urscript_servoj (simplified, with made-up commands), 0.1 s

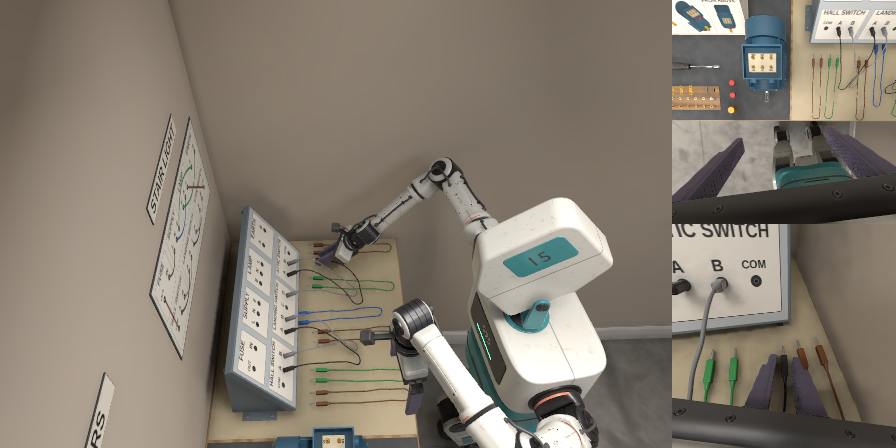R joints 85 88 -123 97 32 -30 79, 463 -597 818, 57 -29 -77, -45 -89 0, 24. L joints 139 23 -100 93 -45 98 -111, 365 74 1229, 0 0 -100, 0 -100 0, 128. Torso joints 388. Base. Camera 580 608 2427, -9 -64 -76, -99 17 -2
right: servoj([1.4820, 1.5303, -2.1382, 1.6954, 0.5597, -0.5241, 1.3865])
right: rq_move(207)
left: servoj([2.4176, 0.4033, -1.7399, 1.6168, -0.7901, 1.7167, -1.9351])
left: rq_move(0)
set_torso([0.388])
set_base([0.000, 0.000, 0.0000])

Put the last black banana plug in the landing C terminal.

right: servoj([1.4819, 1.5314, -2.1382, 1.6942, 0.5618, -0.5212, 1.3815])
right: rq_move(255)
set_base([0.000, 0.000, 0.0002])
